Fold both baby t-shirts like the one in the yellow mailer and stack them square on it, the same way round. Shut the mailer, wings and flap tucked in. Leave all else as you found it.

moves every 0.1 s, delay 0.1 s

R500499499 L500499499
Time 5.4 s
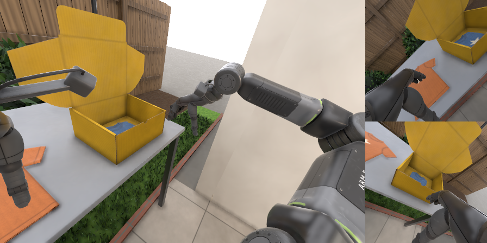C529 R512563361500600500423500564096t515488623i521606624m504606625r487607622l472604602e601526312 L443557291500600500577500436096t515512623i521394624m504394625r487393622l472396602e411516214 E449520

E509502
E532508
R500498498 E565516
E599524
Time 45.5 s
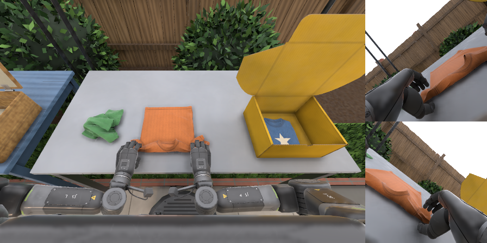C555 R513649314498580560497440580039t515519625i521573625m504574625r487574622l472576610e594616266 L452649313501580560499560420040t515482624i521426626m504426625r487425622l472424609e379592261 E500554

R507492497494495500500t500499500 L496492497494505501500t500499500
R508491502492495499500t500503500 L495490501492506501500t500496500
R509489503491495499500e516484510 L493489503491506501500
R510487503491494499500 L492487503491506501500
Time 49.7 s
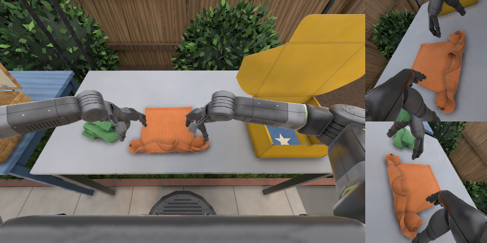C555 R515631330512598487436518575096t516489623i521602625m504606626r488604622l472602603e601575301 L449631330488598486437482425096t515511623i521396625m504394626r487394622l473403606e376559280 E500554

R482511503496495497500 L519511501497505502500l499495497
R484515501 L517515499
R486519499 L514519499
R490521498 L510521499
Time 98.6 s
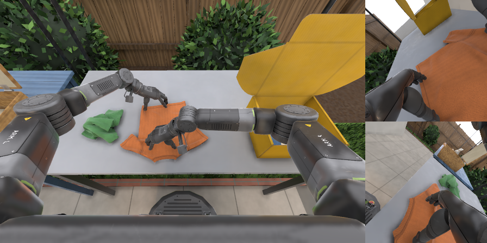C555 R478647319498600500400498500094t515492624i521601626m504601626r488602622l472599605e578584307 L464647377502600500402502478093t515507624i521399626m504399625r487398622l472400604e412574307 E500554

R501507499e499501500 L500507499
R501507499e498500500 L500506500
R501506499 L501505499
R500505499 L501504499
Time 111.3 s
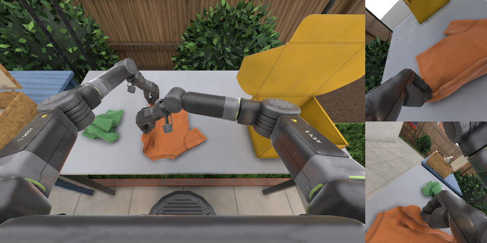C555 R462634332486599500401486500000t514545623i522548625m502548626r488547621l472549609e566582311 L458645383483599497404483480000t516460625i523448626m504450626r487453622l472451610e424575311 E500554

R505500499500498501500 L503499499500500501500
R512501499500497503500 L506499499500500503500e509504501
R517503500500497504500 L507499499499500504500
R518503500500496504500 L508499499499500504500
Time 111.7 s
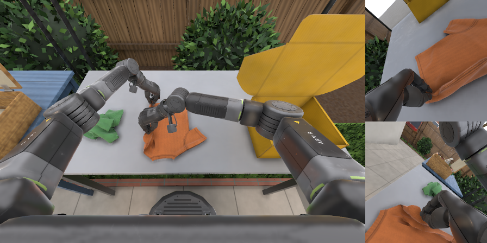C555 R465635332484599500401484497000t514545623i522548625m502548626r488547621l472549609e568583310 L460645384481598496404481480000t516460625i523448626m504450626r487453622l472451610e426578310 E500554

R519505500500495505500 L508499500499500505500
R519506500499495505500 L508500500499500505500
R519507500499495505500 L509501499499500506500
R518507501500494506500 L509502499499500506500
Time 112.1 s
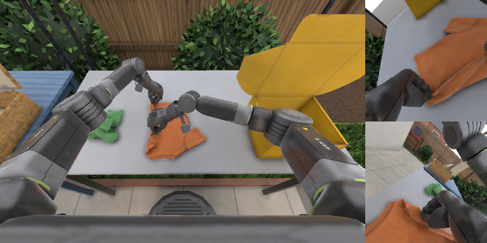C555 R472637333477597498403477491000t514545623i522548625m502548626r488547621l472549609e575587306 L462646384475597494406474480000t516460625i523448626m504450626r487453622l472451610e431577312 E500554

R518509501500494506500 L509502499499500506500
R516510500499495506500 L509502499499500505500
R515511500499496505500 L508502499500500505500
R513511501499496505500 L507502499500500504500
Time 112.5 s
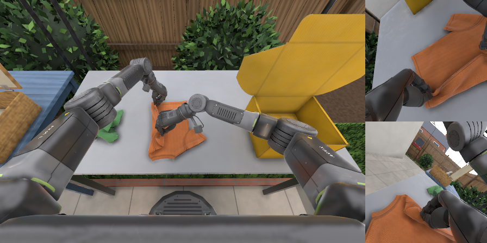C555 R478641333469595495407468484000t514545623i522548625m502548626r488547621l472549609e579593301 L466647384467594493408466480000t516460625i523448626m504450626r487453622l472451610e438576314 E500554

R511511501499496505500 L506503499499500504500
R509511500499497504500 L505503499499500504500
R507510500499497504500 L505503498500500504500e531494502
R506509500499497504500 L503503497500500504500e534491499
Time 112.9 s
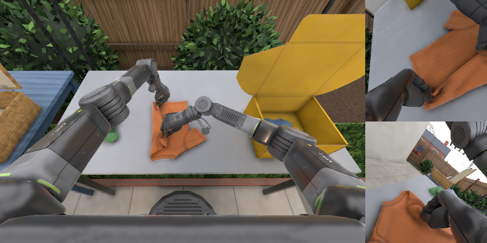C555 R482646334463593492409463480000t514545623i522548625m502548626r488547621l472549609e580597298 L468649384462592491410461481000t516460625i523448626m504450626r487453622l472451610e448574314 E500554

R503506499 Le527492498
R501502499 L501499497
hold
hold
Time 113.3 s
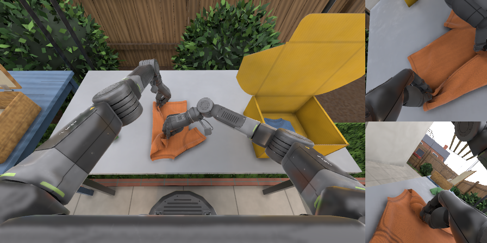C555 R484648334460591490411459478000t514545623i522548625m502548626r488547621l472549609e579600296 L469650384459591491411458481000t516460625i523448626m504450626r487453622l472451610e458571314 E500554

hold
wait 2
R500499500
hold
hold
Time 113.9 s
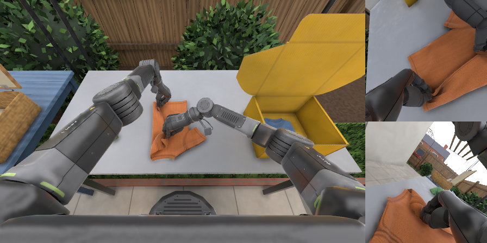C555 R484649334460591490411459478000t514545623i522548625m502548626r488547621l472549609e579599296 L469650384459591491411458481000t516459625i523448626m504450626r487453622l472451610e458571314 E500554

R498498499 L499498498
R495494498 L499497499e489503500
R492489498 L498496500e480506501
R490487498501501499500 L496496499500500499500e479506501
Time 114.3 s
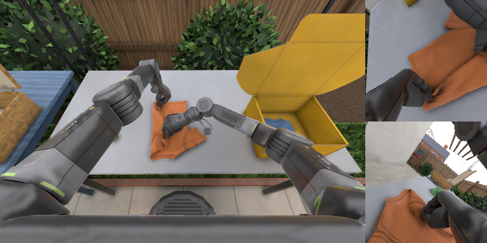C555 R483648334460591490411459478000t514545623i522548625m502548626r488547621l472549609e579599297 L469649384459591491411458481000t516459625i523448626m504450626r487453622l472451610e457571314 E500554

R489488498 L497495499e483504500
R490489498500501499500 L498495498500500498500e485502500
R490491498500501499500 L498496498e488502499
R490492498501501499500 L498497498501500499500e490502499
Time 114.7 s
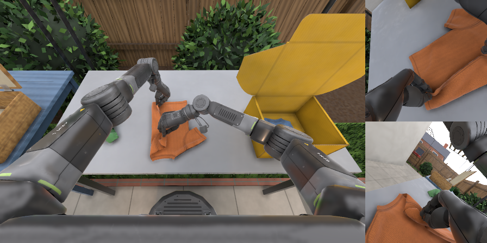C555 R479643333462592491411460479000t514545623i522548625m502548626r488547621l472549609e578597299 L468648384460591491411459481000t516459625i523448626m504450626r487453622l472451610e449573315 E500554

R490495498500501499500 L499497498e493502499
R491499499500501500500 L499498498500500500500e501499500
R493504499500501501500 Le509498501
R495507499500501502500 L501500499500500502500
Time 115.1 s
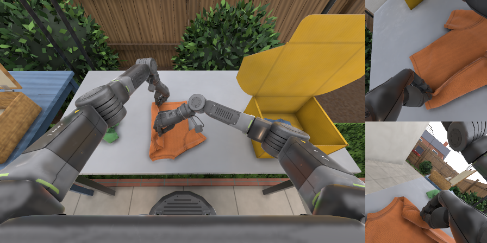C555 R475642333462592492410462480000t514545623i522548625m502548626r488547621l472549609e576596300 L467648384461592492410460481000t516459625i523448626m504450626r487453622l472451610e446574314 E500554

R496509499500500502500 L502501498
R499510498500499502500 L502502497500500502500e524495501
R501507500500499502500 L500501497e527493500
R505507500499499502500 L501500496e520495500
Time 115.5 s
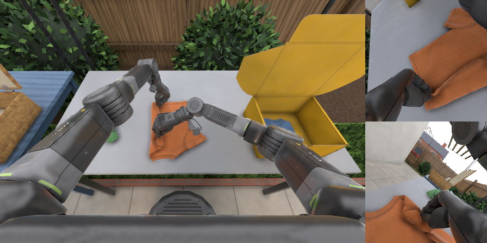C555 R473646333460591492411459480000t514545623i522548625m502548626r488547621l472549609e573599299 L467649384459591491411458481000t516459625i523448626m504450626r487453622l472451610e453572314 E500554

R507506500499498502500 L500499497e507499501
R508505500 L501500497e501501501
R507504500500499501500 L501501498e498502500
R506503500500499501500
